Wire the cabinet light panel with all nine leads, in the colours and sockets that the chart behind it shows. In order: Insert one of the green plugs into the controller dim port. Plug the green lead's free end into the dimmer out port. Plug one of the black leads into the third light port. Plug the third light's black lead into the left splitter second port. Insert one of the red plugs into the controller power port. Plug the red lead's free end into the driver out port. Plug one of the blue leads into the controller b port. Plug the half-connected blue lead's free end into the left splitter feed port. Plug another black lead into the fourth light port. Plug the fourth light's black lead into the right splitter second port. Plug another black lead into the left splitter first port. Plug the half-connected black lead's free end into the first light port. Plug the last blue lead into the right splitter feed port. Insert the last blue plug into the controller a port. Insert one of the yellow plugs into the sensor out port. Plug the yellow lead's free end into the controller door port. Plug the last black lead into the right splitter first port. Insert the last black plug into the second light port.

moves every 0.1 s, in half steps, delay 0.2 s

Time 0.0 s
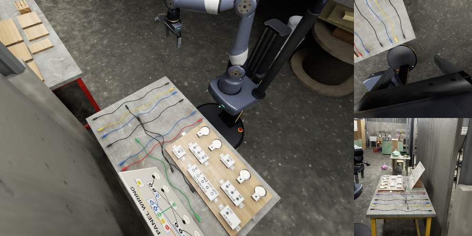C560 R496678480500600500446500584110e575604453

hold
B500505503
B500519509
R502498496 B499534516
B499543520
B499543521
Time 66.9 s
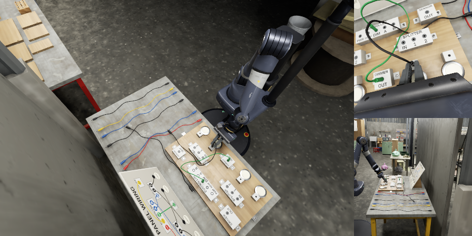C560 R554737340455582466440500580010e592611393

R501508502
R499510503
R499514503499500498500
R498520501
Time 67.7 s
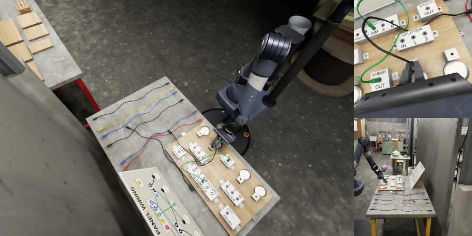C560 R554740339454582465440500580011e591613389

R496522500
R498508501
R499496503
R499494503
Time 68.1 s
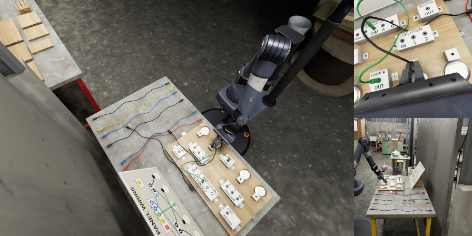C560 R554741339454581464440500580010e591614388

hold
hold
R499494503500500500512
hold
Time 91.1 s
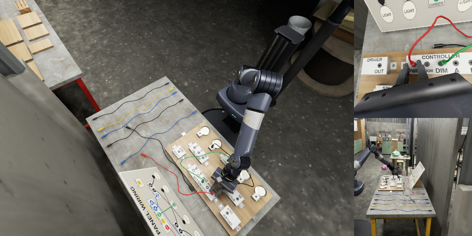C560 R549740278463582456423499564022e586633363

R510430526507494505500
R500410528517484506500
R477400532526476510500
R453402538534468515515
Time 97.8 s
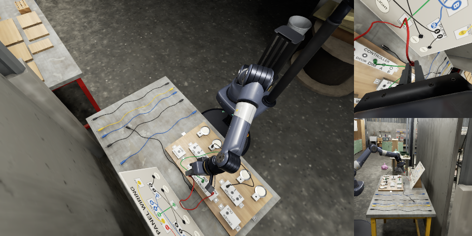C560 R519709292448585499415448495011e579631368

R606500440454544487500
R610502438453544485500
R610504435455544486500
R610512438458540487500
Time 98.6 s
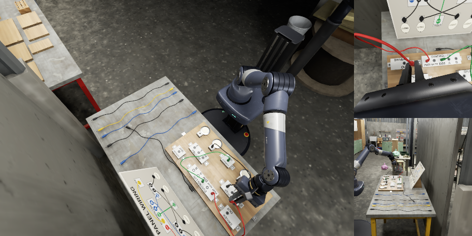C560 R565714264455585472431487571011e597633361

R488582475484514495500
R478558482
R482538489497502499500
R490518494
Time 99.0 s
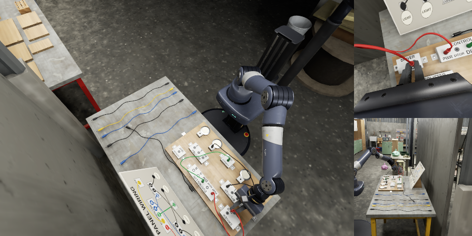C560 R567731258455583467441500581011e599643353

R495508498
hold
hold
R499498503
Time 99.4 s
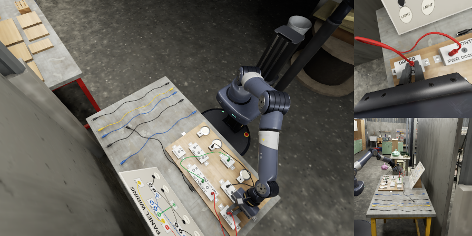C560 R565737256455583466442501581011e598648351

hold
hold
R500500504
R502504503
R502506503
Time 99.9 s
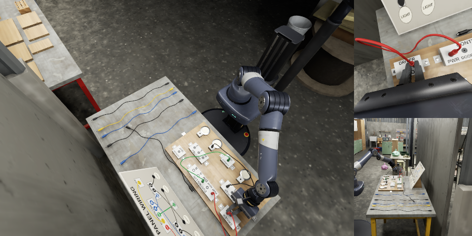C560 R565737256455583466442501581011e598648351

R501508502
R499510503
R499512503
R498520501
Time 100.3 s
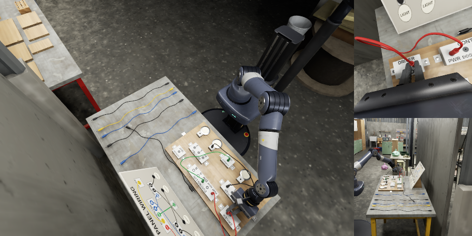C560 R565739256455582466442501581011e598648350

R498526501
R496528500
R495528498
R495524498
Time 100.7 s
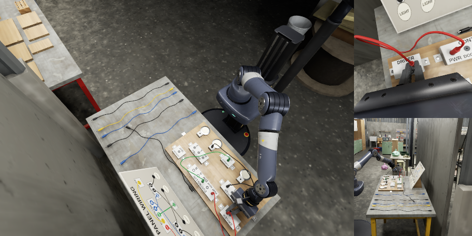C560 R565741256454582466442501581011e598649350

R495522498
R498510501
R499500503
R499496503
hold
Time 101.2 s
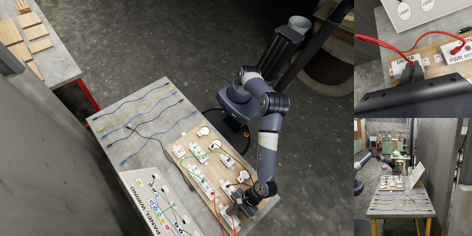C560 R565741256454582466442501581011e598650349

hold
R499496503500500500511
hold
hold
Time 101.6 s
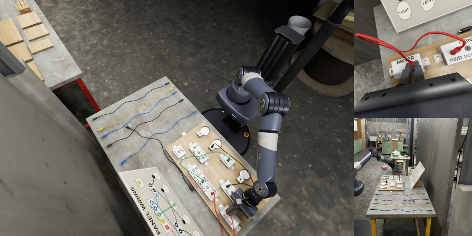C560 R565741256455583466442501581011e597649350

hold
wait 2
R509478508
R516454516
R520428523502500496500
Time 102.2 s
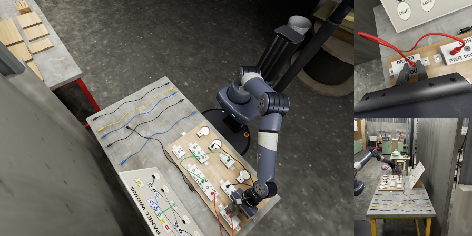C560 R565740256455583466442501581022e597649350

R515416535508500491500
R498422561512500484500
R480440590514500480509
R468462610517500477500
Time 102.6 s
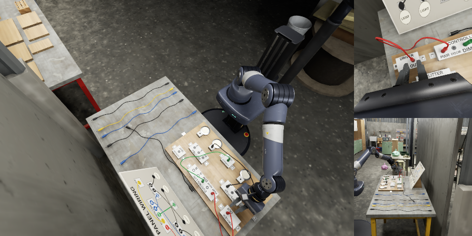C560 R568727261457585469442501581022e599639356

R465480621518500476500
R463492626522500474500
R464498624523498471500
R462500627523498468500
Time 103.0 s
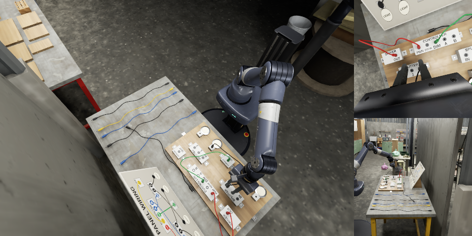C560 R564718279470593477442501581031e593625370

R462500627525500467500
R464502624527500466500
R464502624527498466500
R462500627527498466500
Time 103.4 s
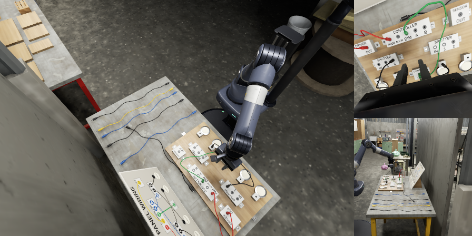C560 R555717309494600495441500581031e586618382

R462500625527500466500
R462500625527500466500
R463502626527500466500
R463500626527498466500
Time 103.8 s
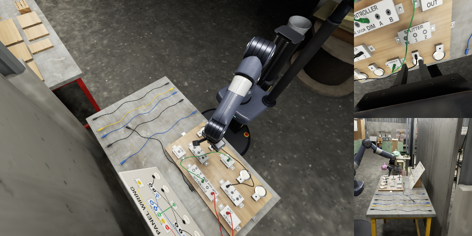C560 R547717335518597514440500580031e577617388

R462502627525498467500
R462504627524498470500
R463508626525500472500
R463516622524500473500
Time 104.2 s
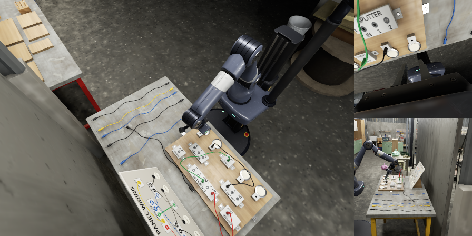C560 R539717361541586530439501580031e566620393

R466530618522498474500
R471560599519498478500
R481582573517498481500
R495588549513498486500
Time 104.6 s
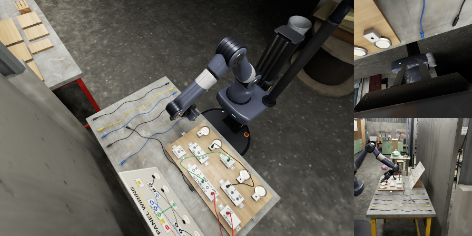C560 R532721387557570543439500579031e553626397

R505580534508498491500
R511558519
R511542512502500499500
R508522507
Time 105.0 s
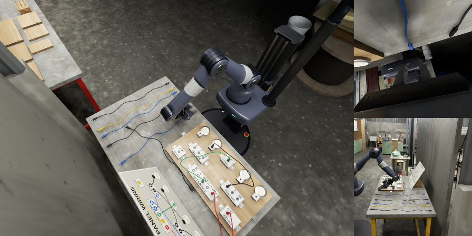C560 R530739399564558550439500579031e540639396

R505508504
hold
hold
hold
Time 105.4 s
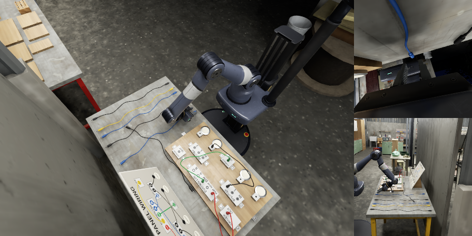C560 R532745401565557550439500579031e538642395

hold
hold
hold
R503500501
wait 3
R506510506500500500492
R509520511
R508524509
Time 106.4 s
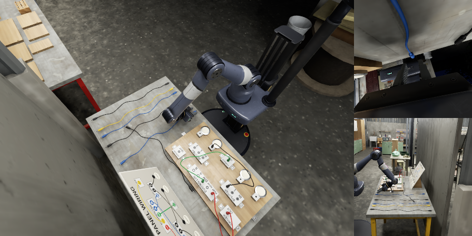C560 R532745400565557550439500579031e538642395

R503522505
R501516502
R501512502
hold
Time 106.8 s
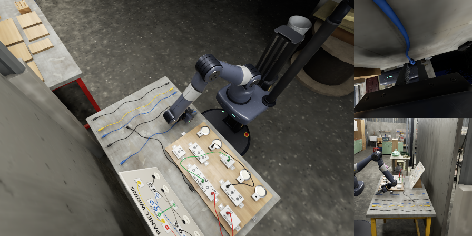C560 R533750402565557550439500579023e536645394

hold
R501500502498500501477
hold
R501500502
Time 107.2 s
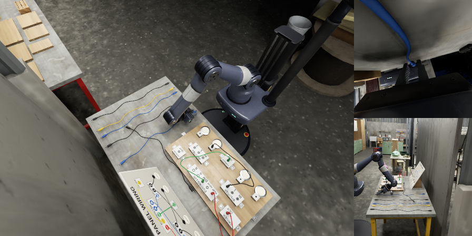C560 R533751402565557550439500579023e536646394

hold
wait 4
R503474501
R509446500499500503500
R523422496493500508500
